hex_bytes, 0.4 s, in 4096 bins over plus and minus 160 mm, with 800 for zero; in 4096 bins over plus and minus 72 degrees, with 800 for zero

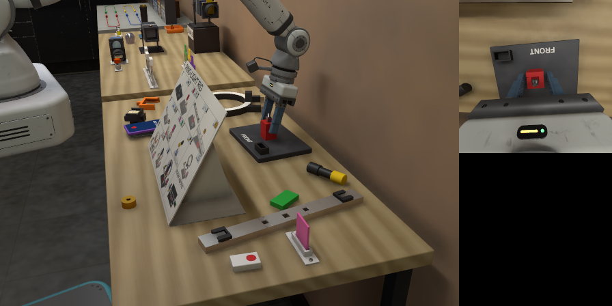R 94 454 1083, -24 96 -10, -36 0 93, 45. Base. Camera 1220, -1 44 90, 100 2 0

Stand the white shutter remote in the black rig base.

8047FD7BC800800800968800800800
